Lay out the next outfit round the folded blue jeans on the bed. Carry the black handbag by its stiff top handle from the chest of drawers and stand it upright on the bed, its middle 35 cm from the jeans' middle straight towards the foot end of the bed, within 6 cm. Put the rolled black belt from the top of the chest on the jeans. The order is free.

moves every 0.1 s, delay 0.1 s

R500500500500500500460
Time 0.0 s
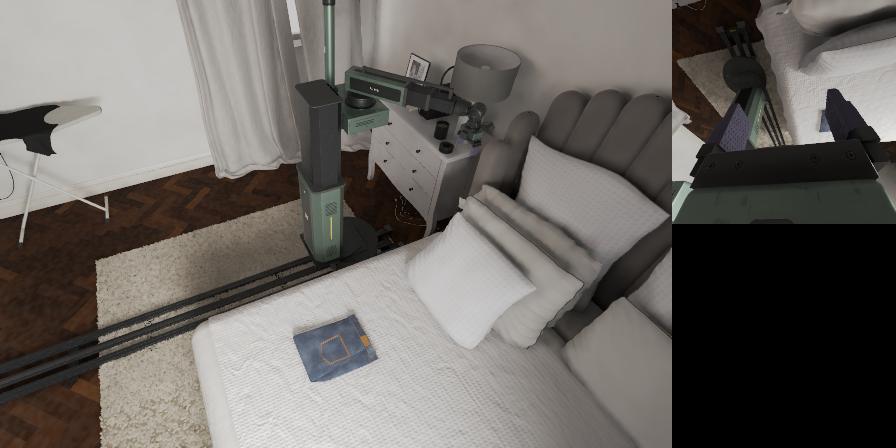C547 R653766624500600500542500409094e631717636

R498500508500500500460
R496500522500500499460
R493500539501501498463
R490500554501501498500
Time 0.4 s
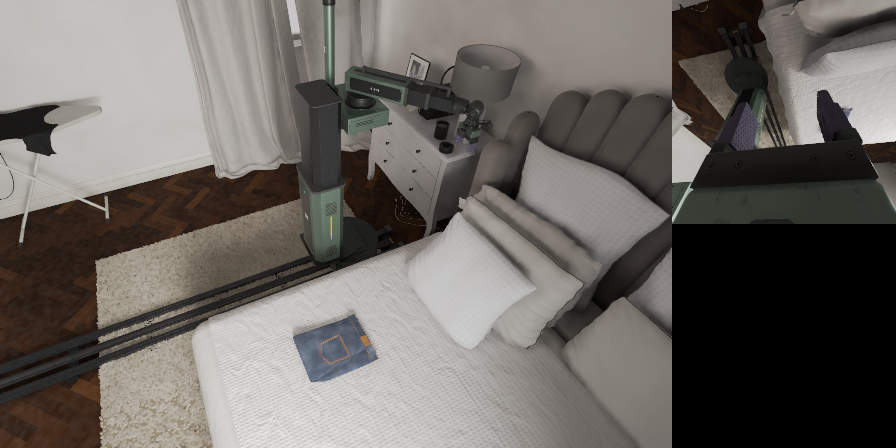C547 R652766630501600500542500409067e630717640

R488500562501500498500
R488500564502500498500
R489500564502501498500
R489500564502501497500
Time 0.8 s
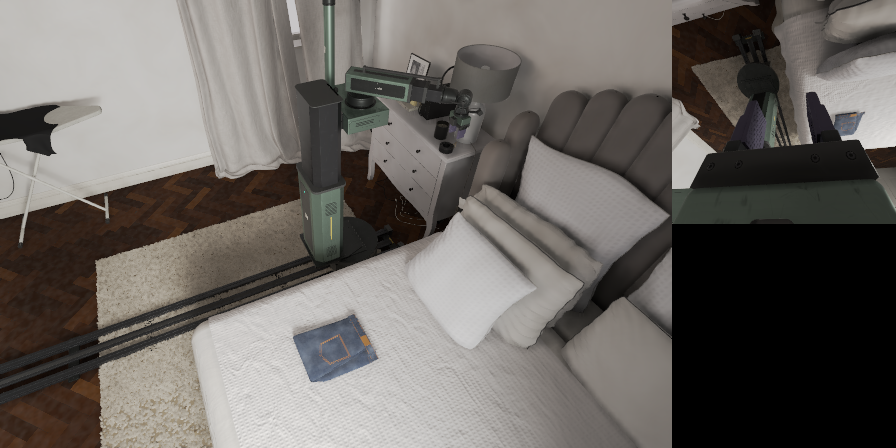C547 R647766658504600501541500409051e623717662

R490500564502501497500
R491500565502501498500
R492500565502500498500
R493500564502500497500
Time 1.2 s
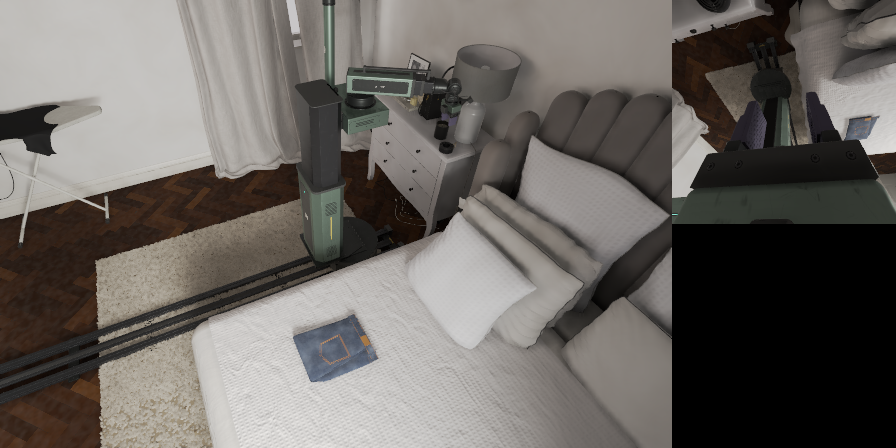C547 R643766686508600503539499408051e615717685

R494499565502501497500
R496499565502501498500
R495499565502500497500
R493499565503500496500
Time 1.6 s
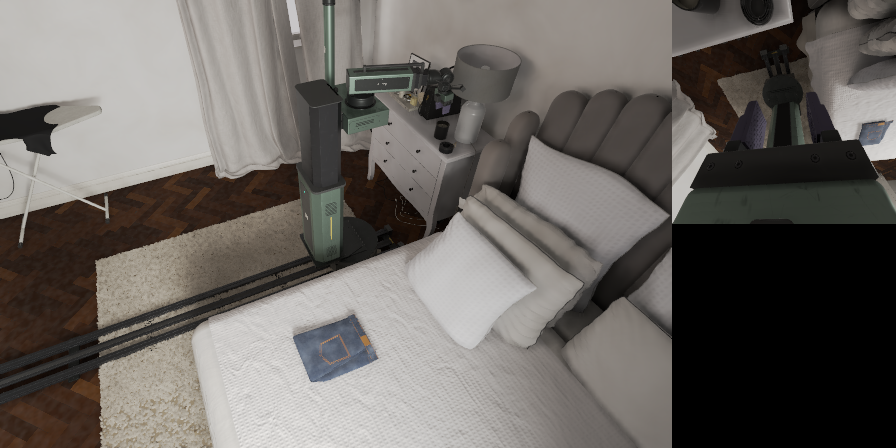C547 R641766715512599504539499408051e611717706

R490499565503501496500
R489499564503501495500
R488498564504500494500
R489497565504500493500
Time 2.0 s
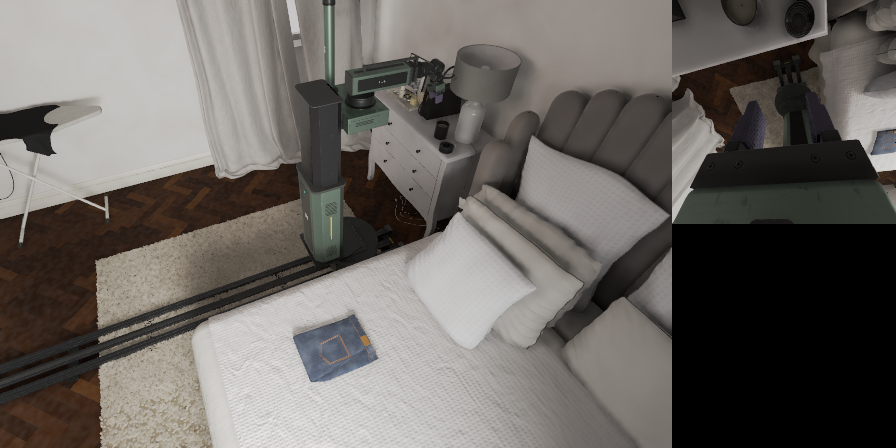C547 R637765743519598507537499407051e605717727

R492495565504501492500
R497494565505501491500
R502493565506500488500
R507491566507500486500
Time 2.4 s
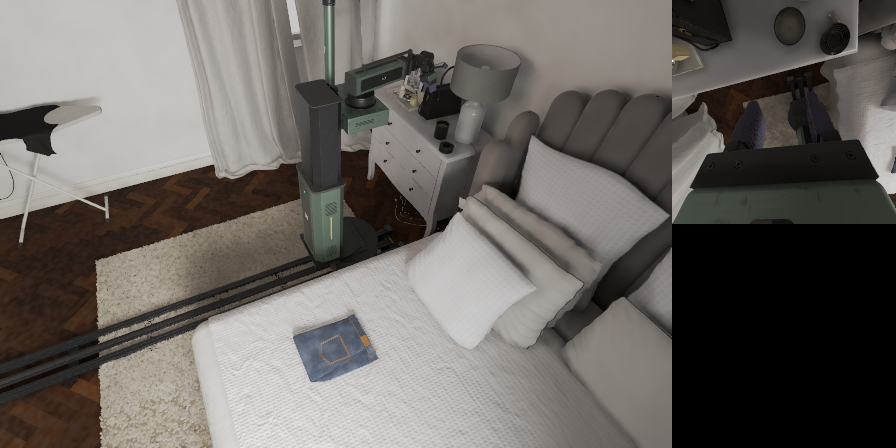C547 R634763771532594511536499407051e599717748

R513487565508500484500
R520483563508500482500
R523479561508500480500
R525476560509500480500
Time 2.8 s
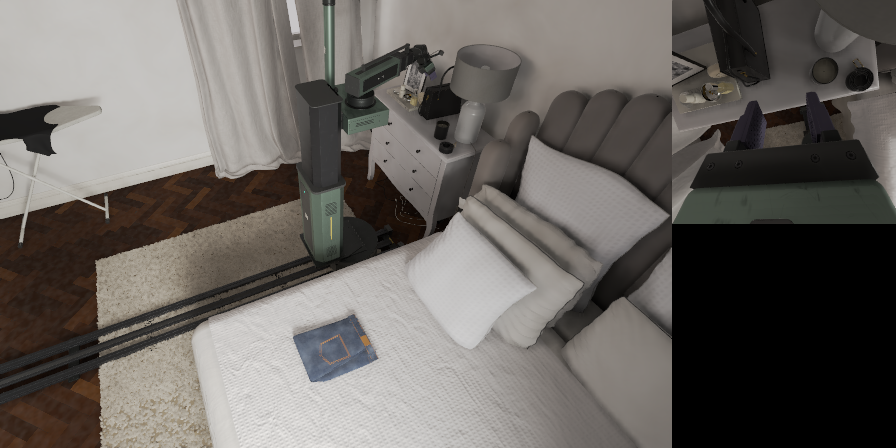C547 R641757799555581520535499406051e597718768

R523476554508500482500
R519478546507500484500
R514483534505500487500
R510488522503500491500
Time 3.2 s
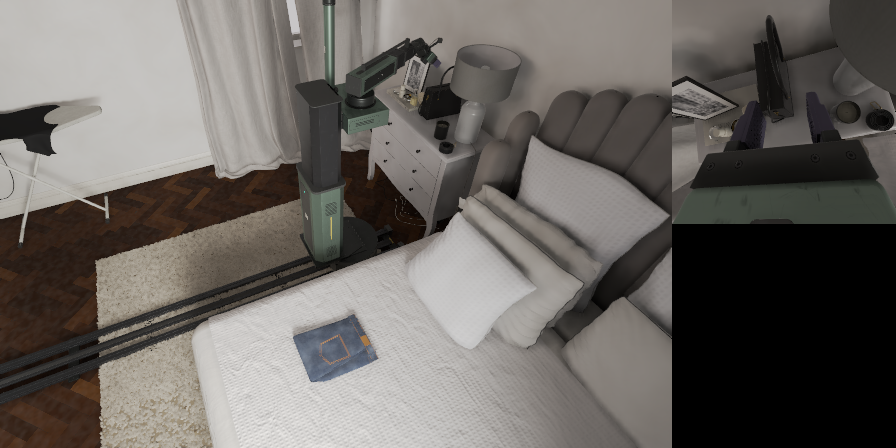C547 R650748821573563527535500406051e599717786

R506493512502500495500
R503496505
hold
hold
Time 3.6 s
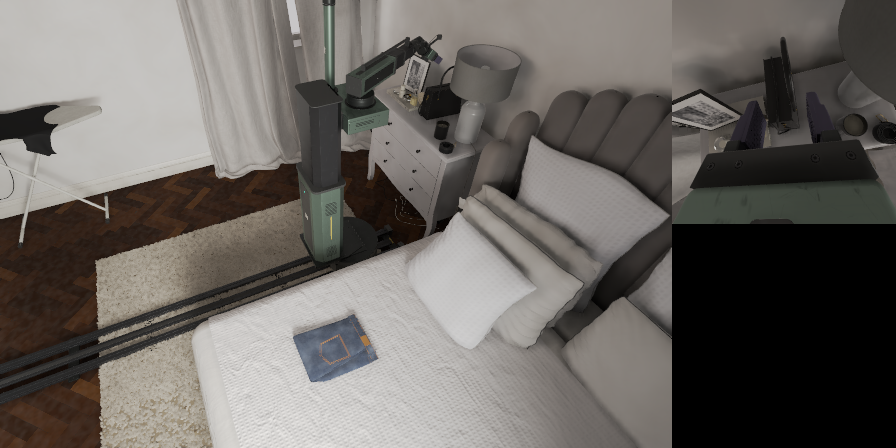C547 R652745825577557528535500406051e599718791

hold
R500502500
R500509500e500508500
R500517500e500517500
R500524500e501521500
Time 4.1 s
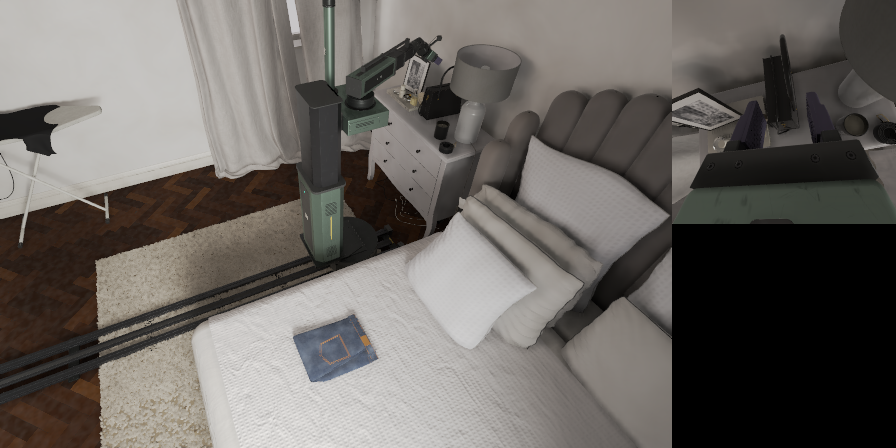C547 R652748825577557528535500406051e599719791

R500528500e502522501
R500527500e502522501
R500526500e501521500
R500525500e500521500
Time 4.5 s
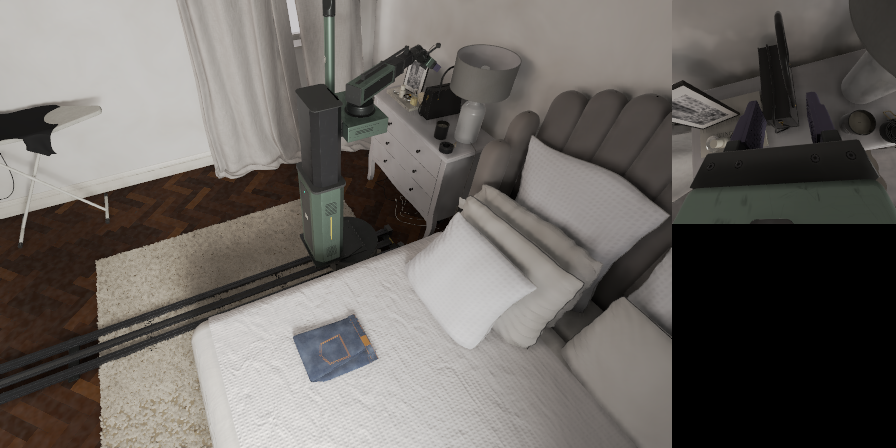C547 R652759825576559528535500406051e600729791

R500520500e499521499
R500512500e498515499
hold
hold
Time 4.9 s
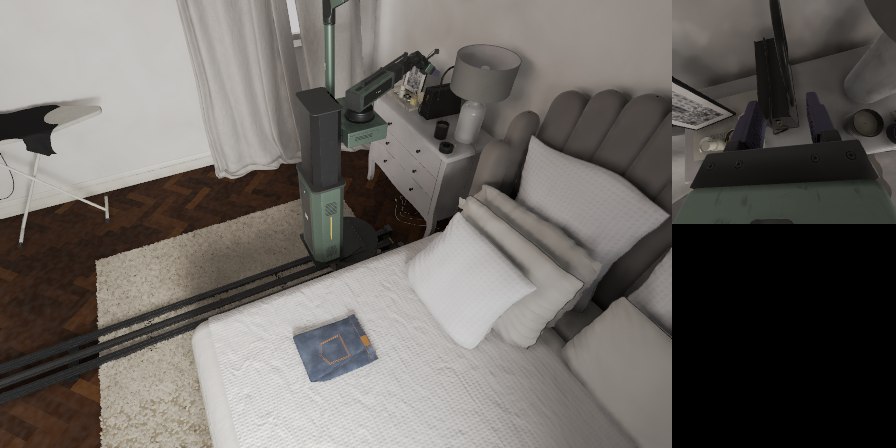C547 R652766825577557528535500406051e599738791

hold
hold
R510500503
R522500507
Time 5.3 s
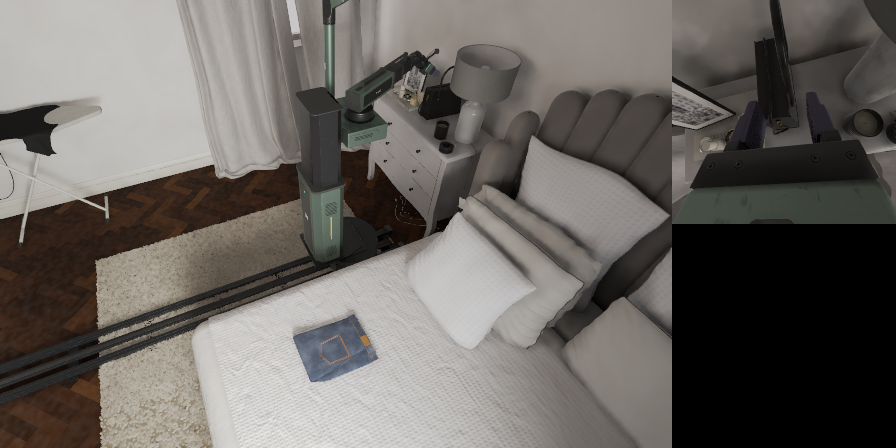C547 R652766825577557528535500406051e599738791

R533501511
R540500513
R542500514
R541500514
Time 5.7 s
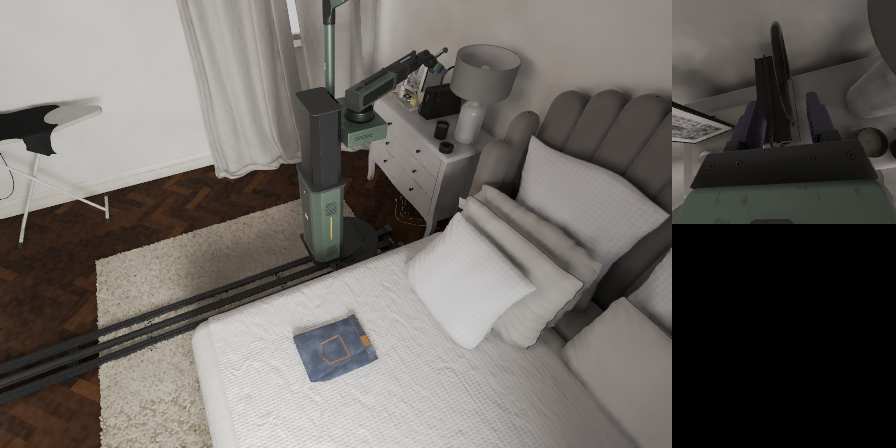C547 R668766830577557528535500406051e612738796

R535500513
R528500510
R519499507
R513499505
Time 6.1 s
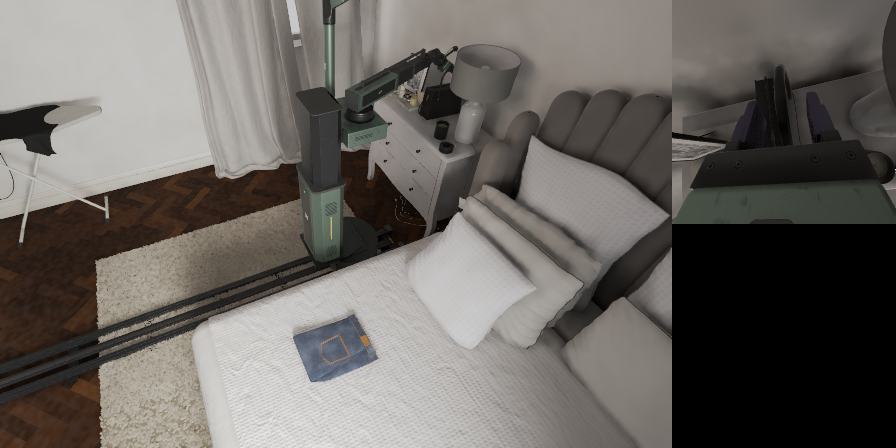C547 R682766835577558528535500406051e627738803

R507500503
hold
hold
R499500500500500500460
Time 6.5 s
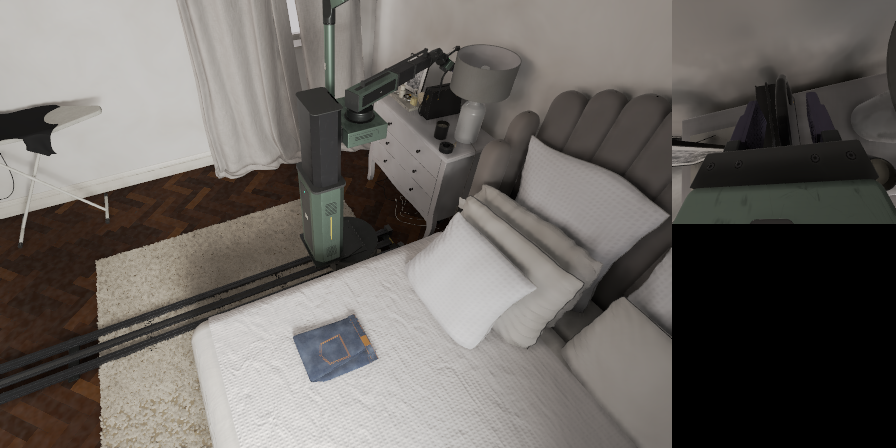C547 R685766836577557528535500406051e630738804

R500500500500500500460
R500500500500500500460
hold
hold
R500500500500500500461
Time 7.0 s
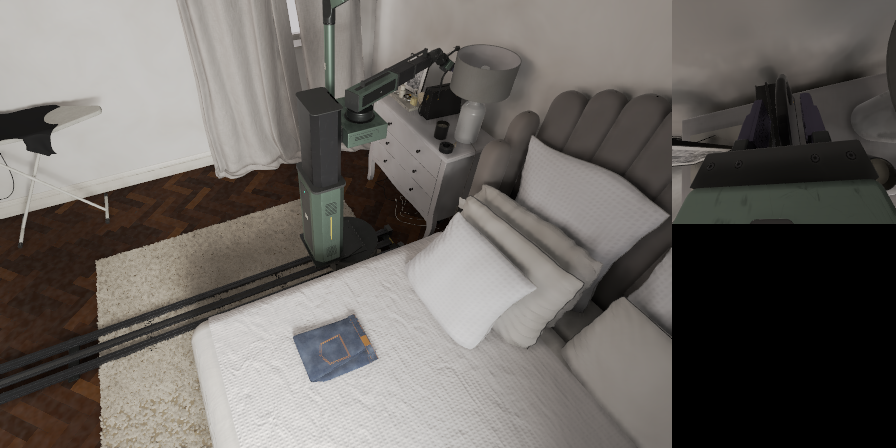C547 R685766836577557528535500406032e630738804

hold
hold
hold
hold
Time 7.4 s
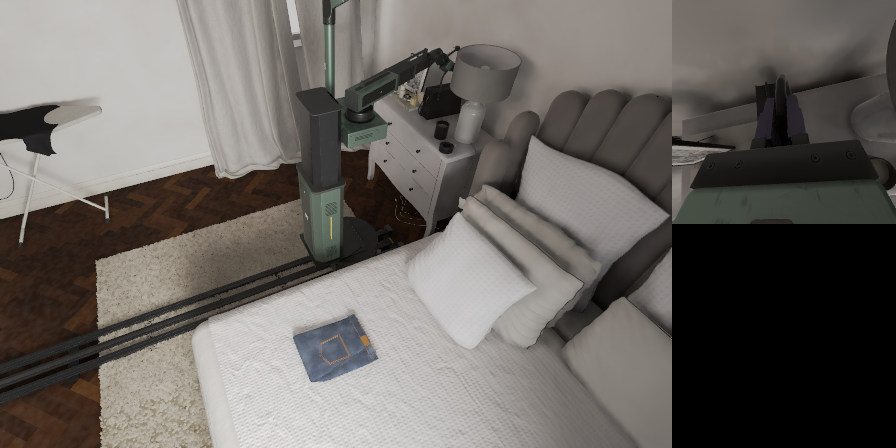C547 R685766836577557528535500406011e630738804

hold
hold
R500498500
R500491500e500491500
R500484500e500484500
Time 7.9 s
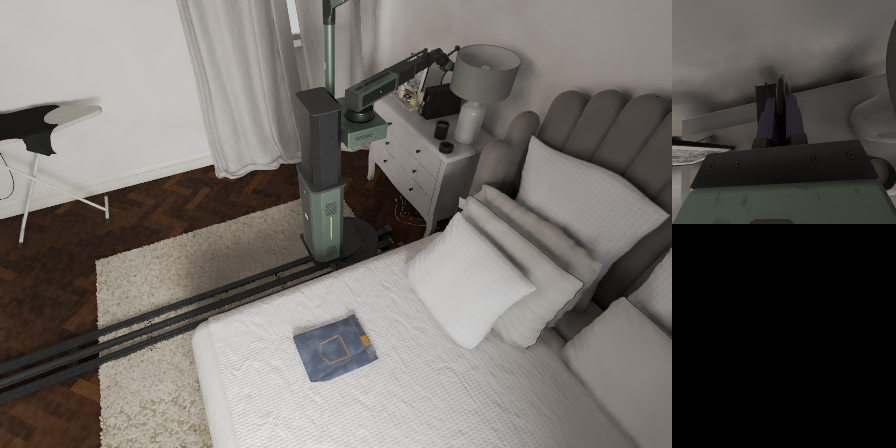C547 R685766836577558528535499406009e630737804

R499481499e500482499
R499485499e499486498
R499492500502500500500
hold
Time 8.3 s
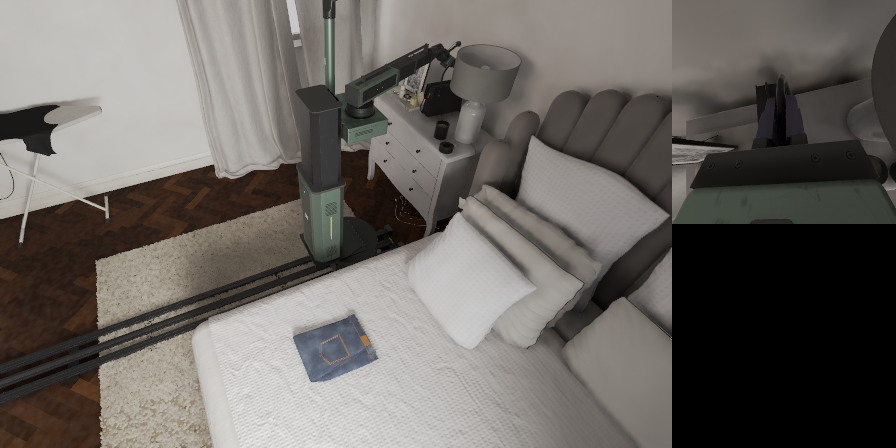C547 R685759836577558528535499406009e630731804

hold
hold
hold
hold
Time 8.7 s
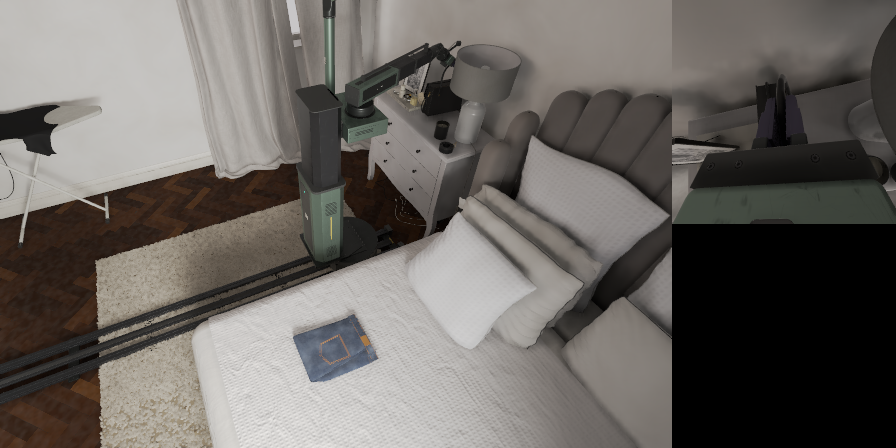C547 R685759836577557528535500406009e630731804

hold
B498500500
B494500500
R499499499 B488500500
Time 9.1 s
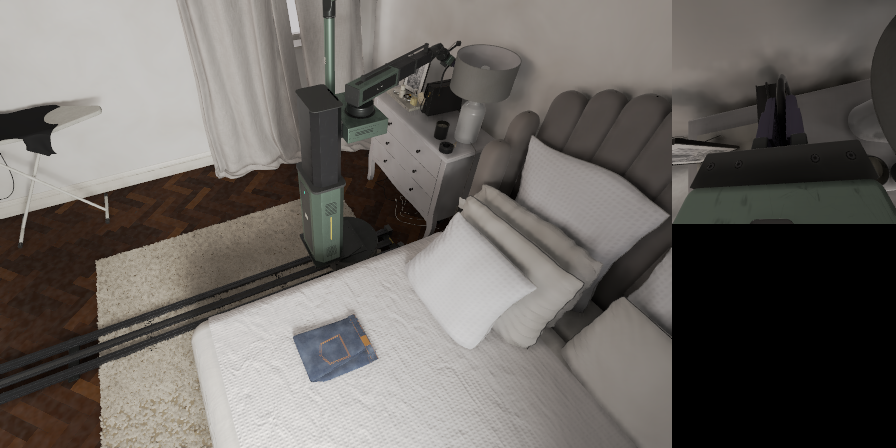C547 R685759836577557528535500406009e630731804

B481500500
B473500500
B467500500
B462500500
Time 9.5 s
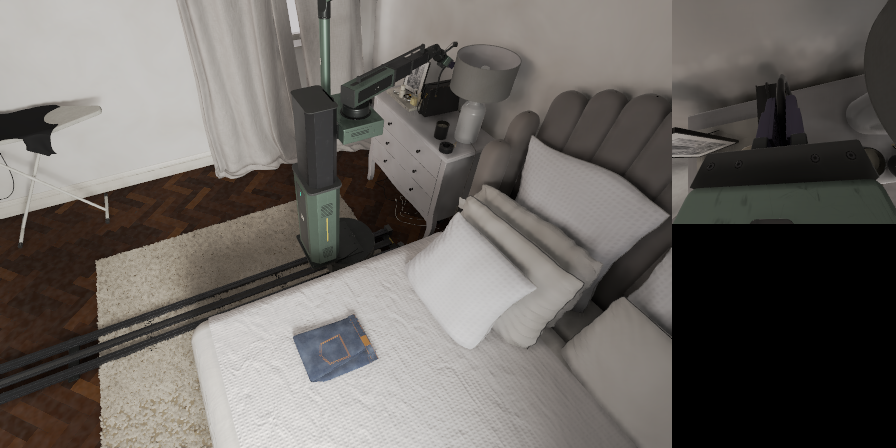C547 R678759833577557528535500406009e623731801

B456500500
B451500500
B447500501
R499499499501500501500 B443500501
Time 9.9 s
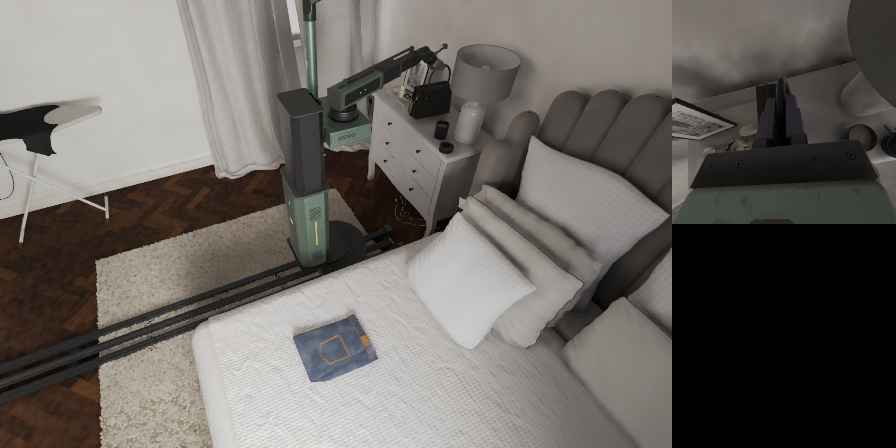C547 R660759825577557528535500406009e605731793

R499499500 B439500500
B435500500
B433500500
B431500500
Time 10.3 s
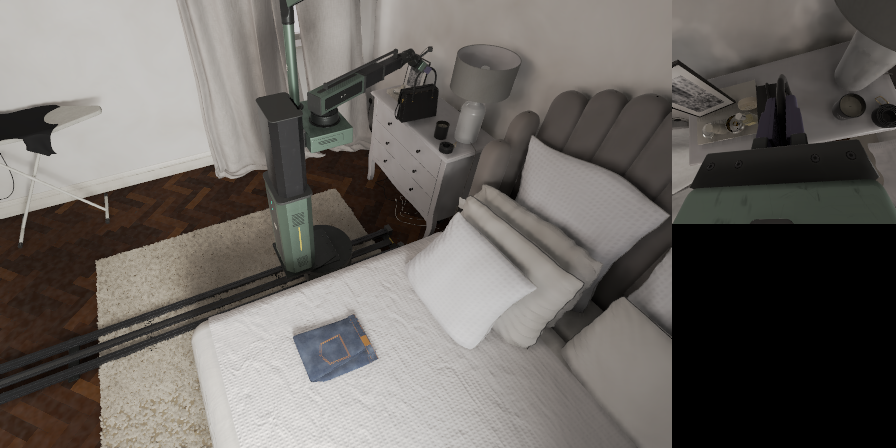C547 R636758814577558529535500406009e581730781

B430500500
B429500500
B429500500
B430500501
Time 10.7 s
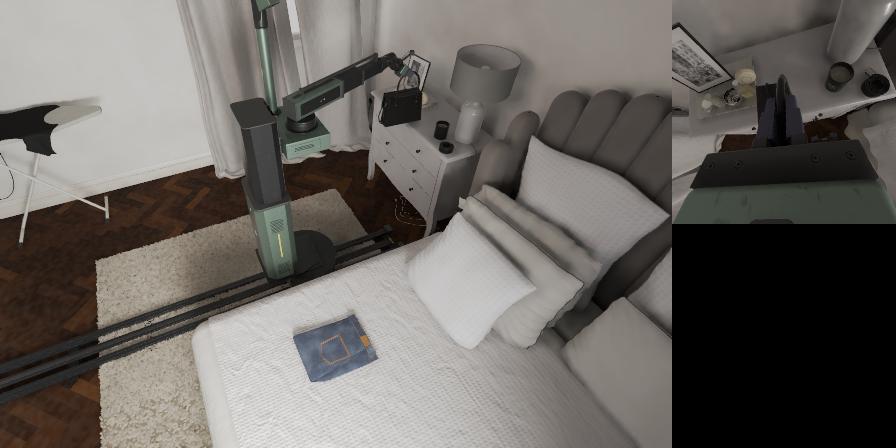C547 R607758800577558529535500406009e553730768

B431500501
B432500500
B435500500
B438500500
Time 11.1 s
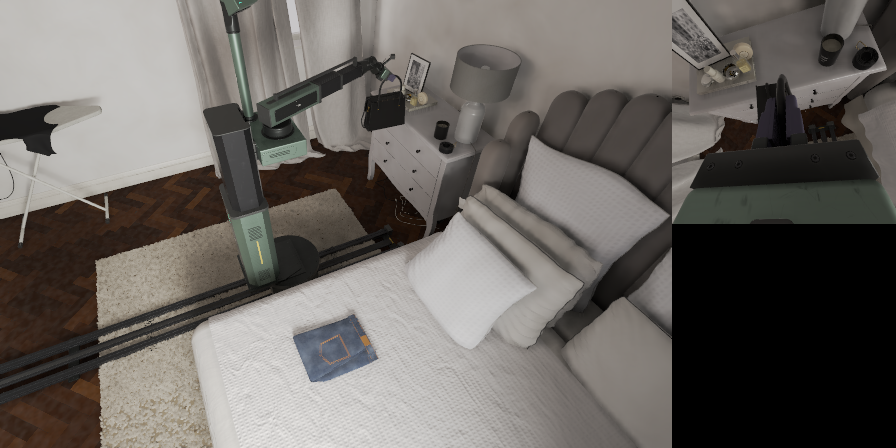C547 R579759788576558529535500406009e524730755

B442500500
B446500500
B450500500
B455500500
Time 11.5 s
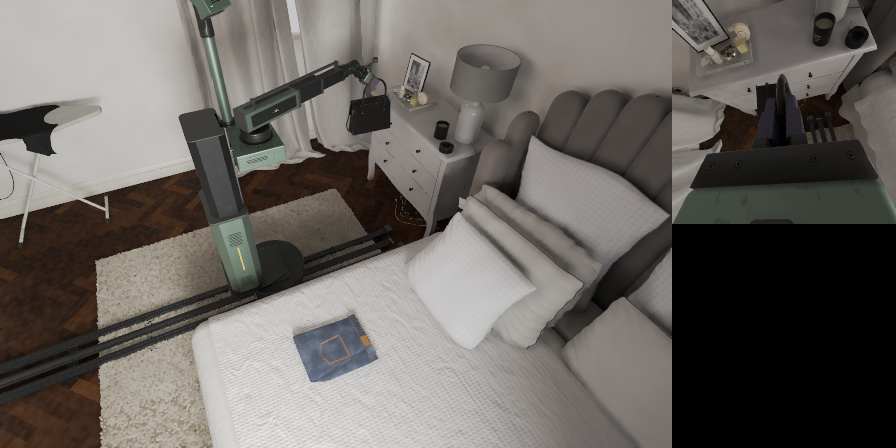C547 R555758776576558529535500406009e501730744

B461500500
B467500500
B473500500
B479500501
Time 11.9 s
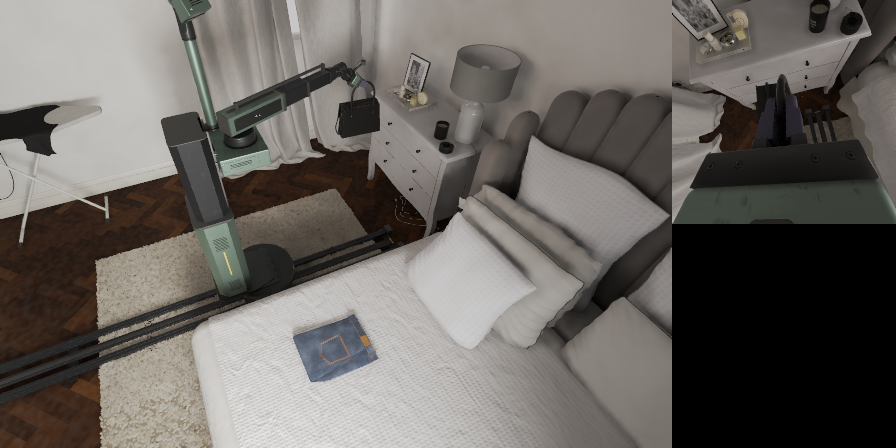C547 R539758769576558529535500406009e484730737

B485500501
B492500500
hold
hold
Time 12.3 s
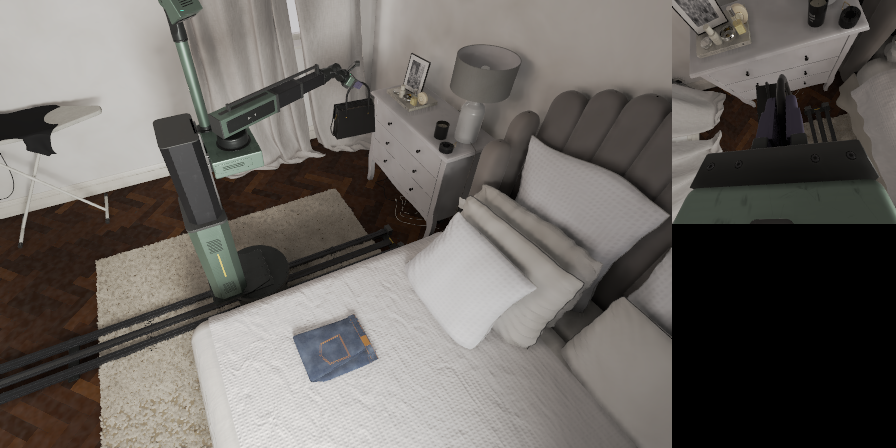C547 R532758766576558529535500406009e478730734

hold
hold
hold
hold
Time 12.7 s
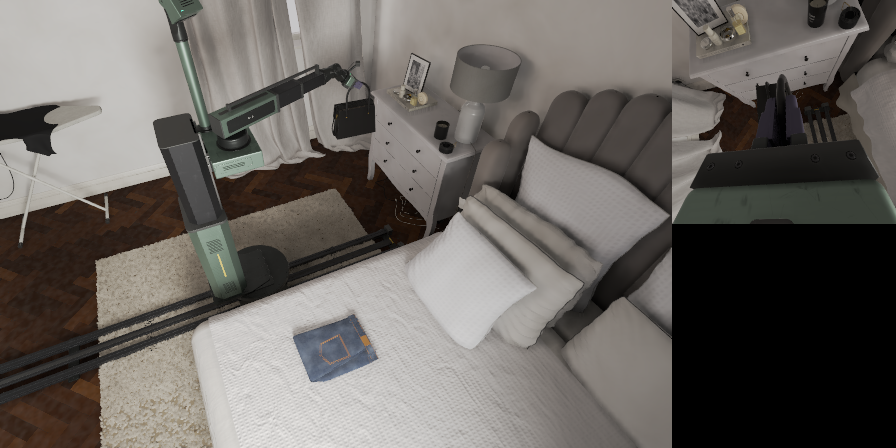C547 R532758766576558529535500406009e478730734

hold
hold
R495499483501502500500
R490499464501505500500
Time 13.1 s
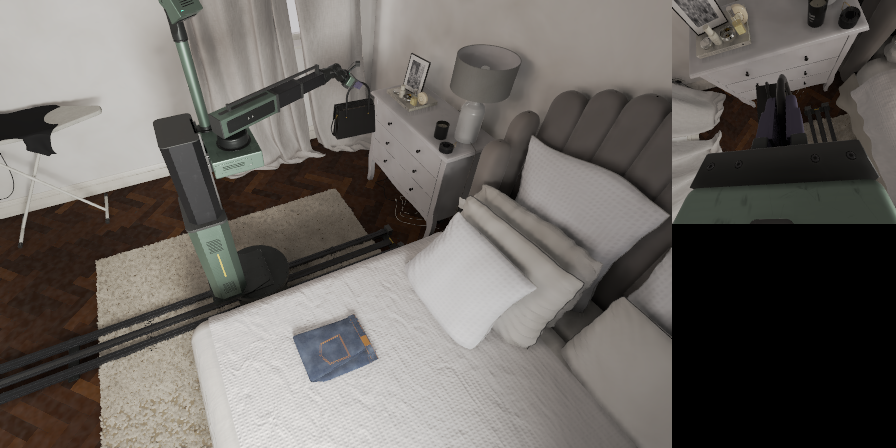C547 R532758766576558529535500406009e478730734

R485499444500507501500
R483499431500509501500
R483499424500510500500
R482499423501510500500
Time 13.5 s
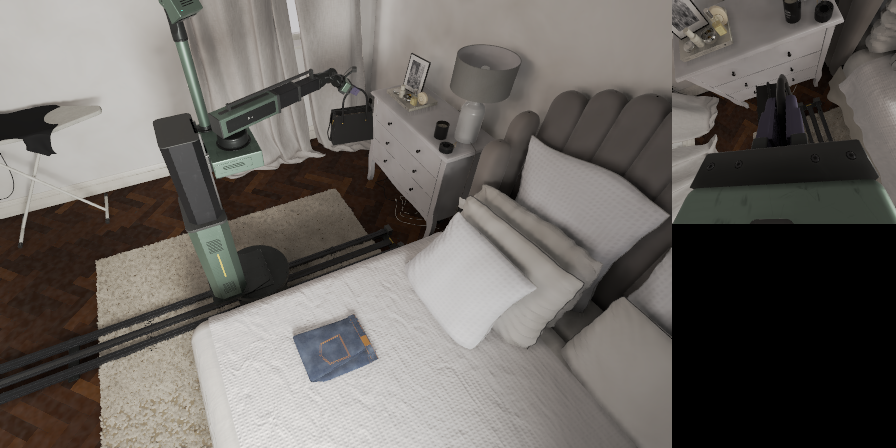C547 R527758744579558521525500403009e470730716

R483500423501510500500
R486500423501511500500
R489500423500511500500
R491500422500511500500
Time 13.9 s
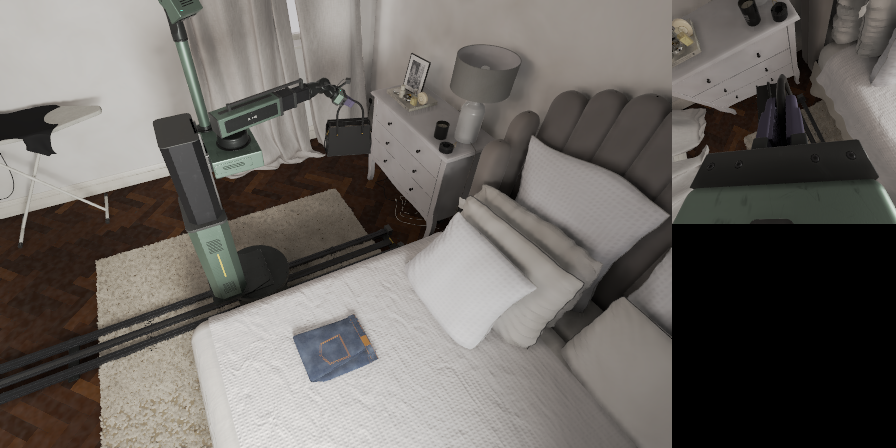C547 R519758710581558509511501401009e460730690

R494500421501511500500
R498500421501511500500
R504500422500510500500
R509499423500510500500
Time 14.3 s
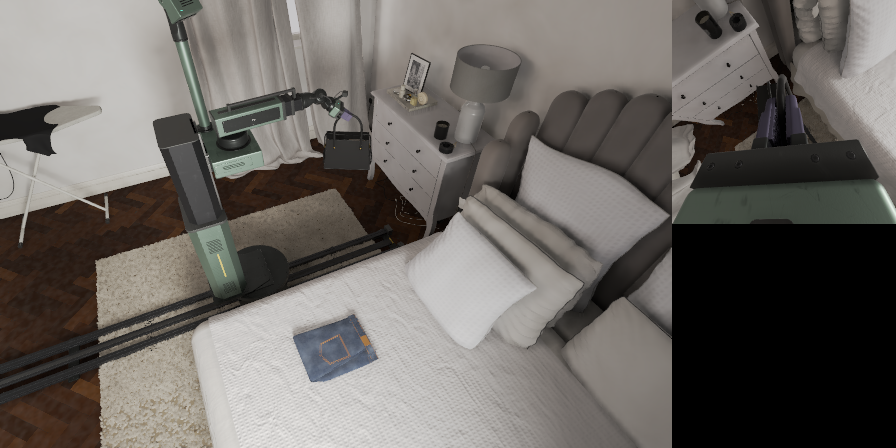C547 R516758675581558496495501400009e454730666

R512499423501510500500
R513500423501509500500
R511500422500508500500
R508499422500508500500
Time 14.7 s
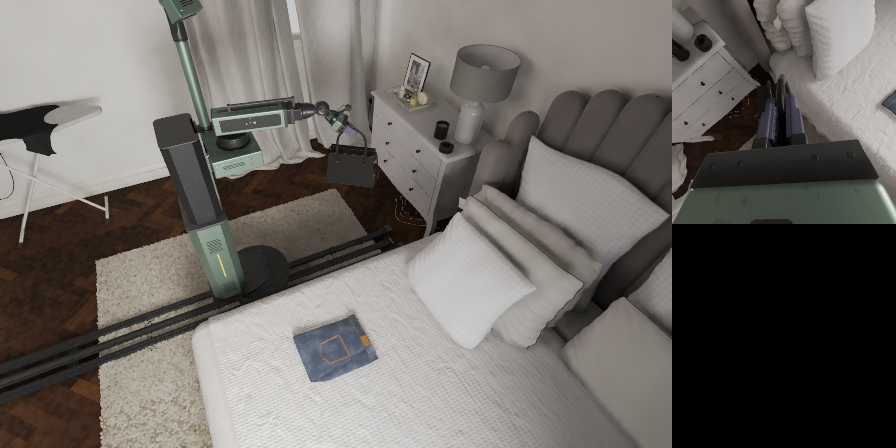C547 R521758641580558485482501402009e457730643

R503500422500508500500
R498500422501507500500
R493499422501507500500
R488499423500507500500
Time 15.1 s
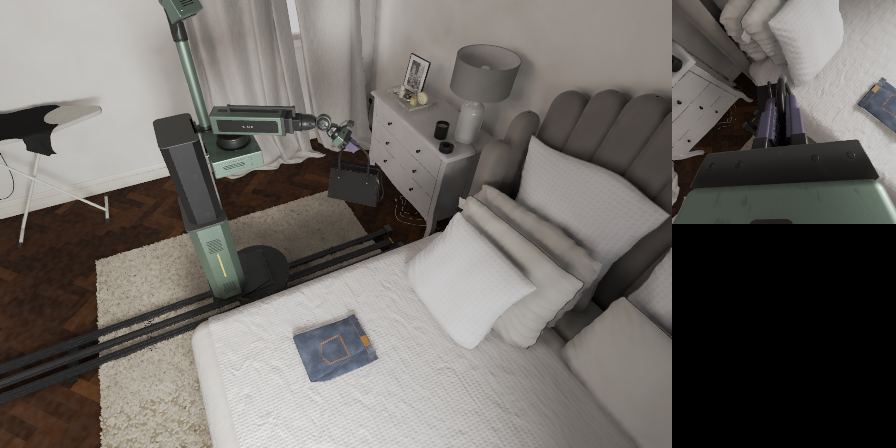C547 R522758607578558477472500404009e459730620

R483499424500507500500
R478499425500507499500
R473499427500506499500
R468500428500506499500
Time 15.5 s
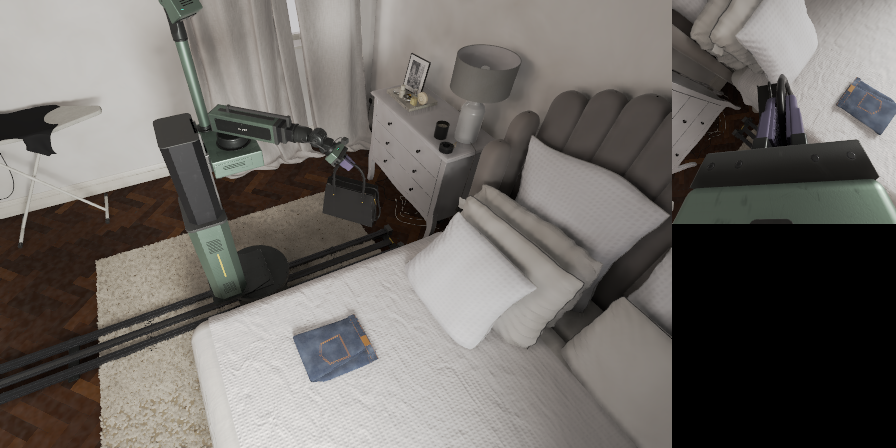C547 R514758574576558470463500407009e454730597

R463500430500507499500
R459499433500508500500
R455499436500508500500
R451499438500508499500
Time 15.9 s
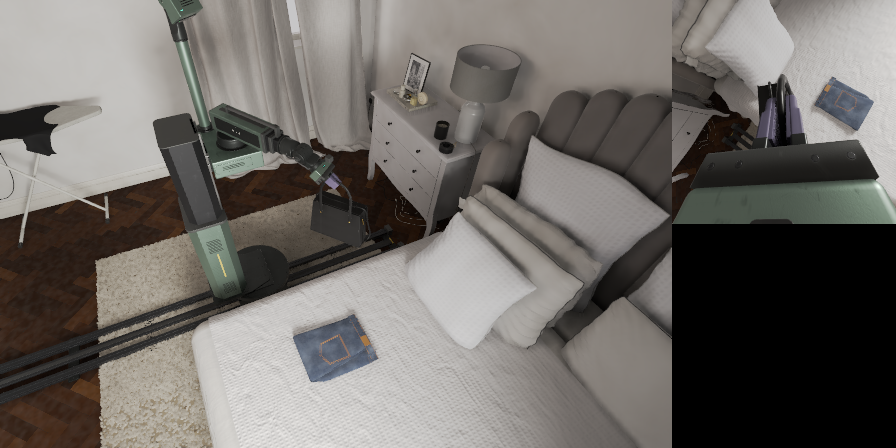C547 R498758544573558463455500411009e443730576

R447499442500508499500
R445499444500508499500
R444500444500509499500
R445499442500510499500
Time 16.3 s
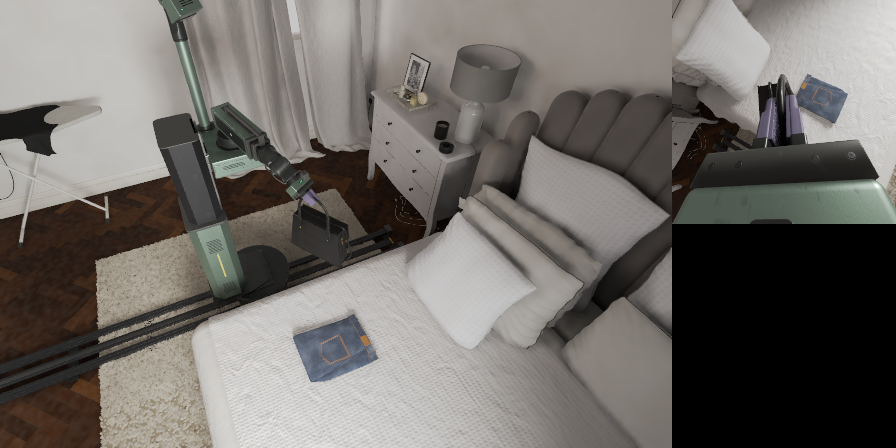C547 R475758518568558456446500416009e427730560

R449499440500511500500
R452499437500511500500
R456499434500511499500
R459499432500511499500
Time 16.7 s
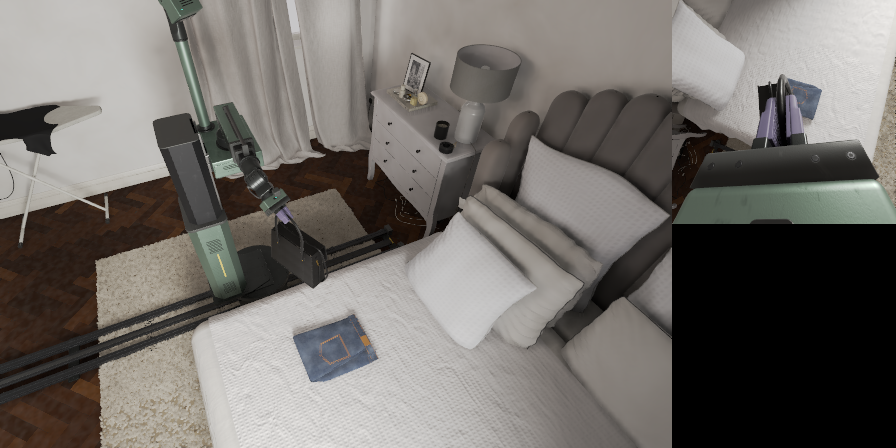C547 R452758493561559446434500425009e412730542

R462499430500511499500
R464499429500511499500
R466499428500511499500
R468499427500511500500
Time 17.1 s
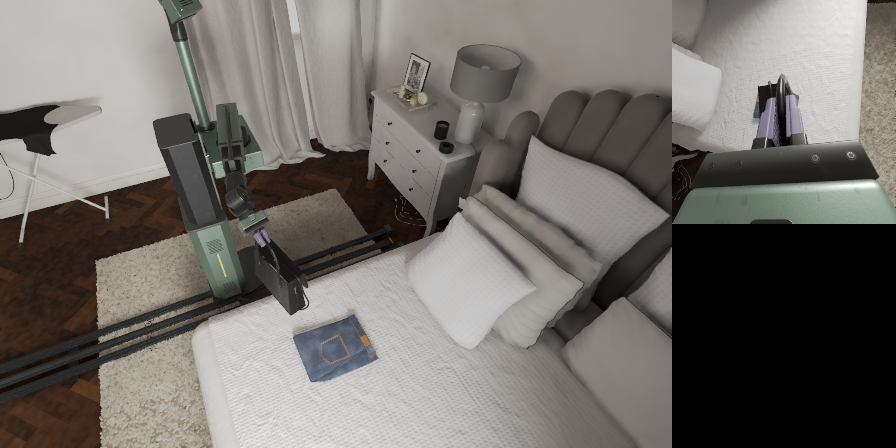C547 R435758463552558437423500436009e403730518

R469500426500511500500
R470499428500510499500
R473499435500509499500
R477499444500508500500
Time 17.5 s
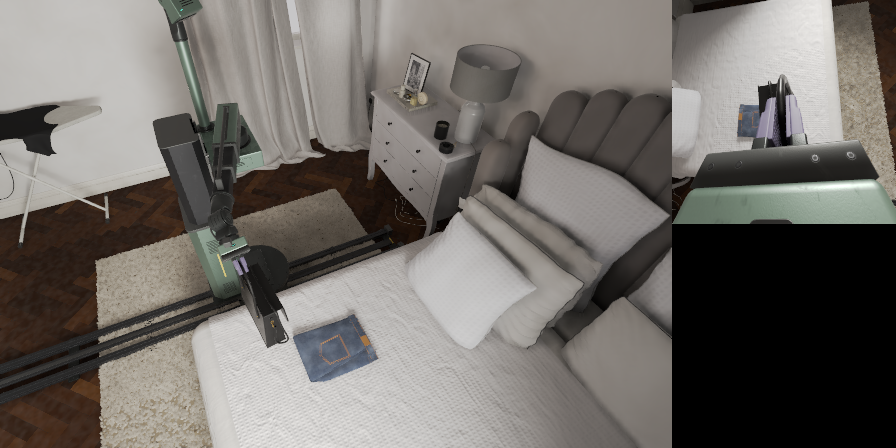C547 R421758431541558430414500449009e397730490

R483500457500506499500
R489499470500504499500
R494499484
hold
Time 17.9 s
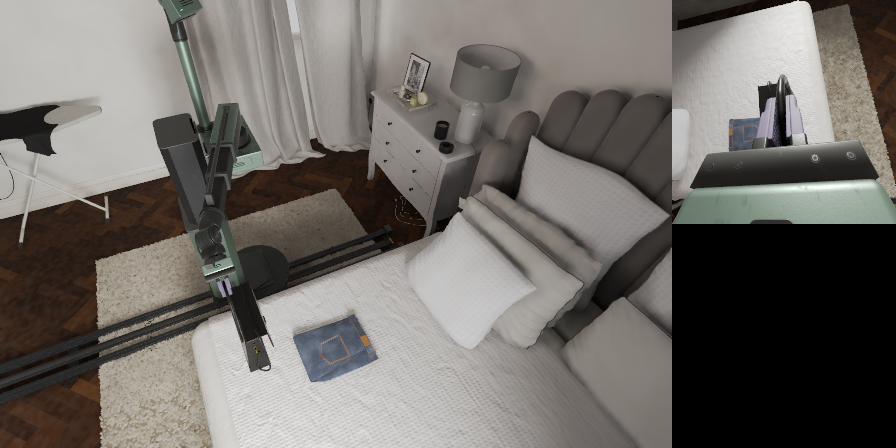C547 R413758412535558426410499457009e393730473

hold
hold
hold
R500500500500500498500
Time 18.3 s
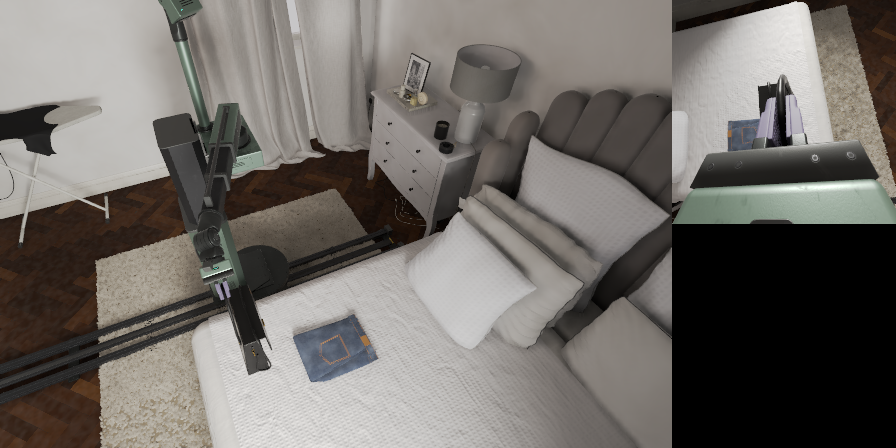C547 R412758411534558426409499458009e393730472

hold
R500499501
hold
R500499501
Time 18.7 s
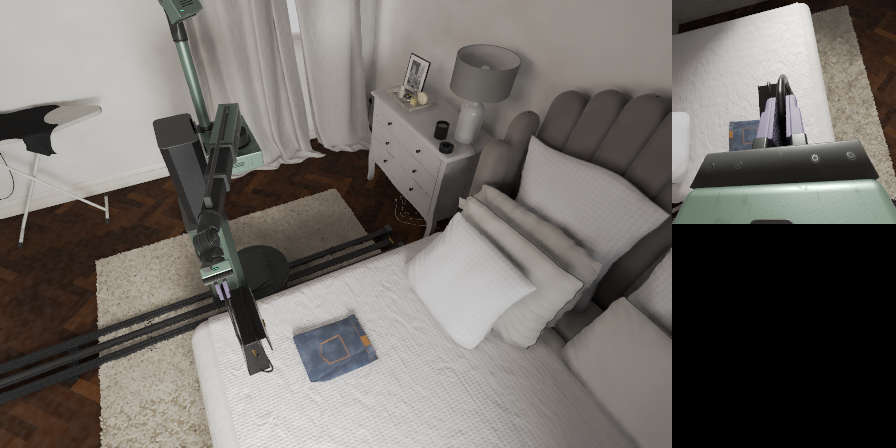C547 R412758410535557426409500458009e393730472

R500500501
R500503501e500504501
R500506501e500508501
R500509500e500511501
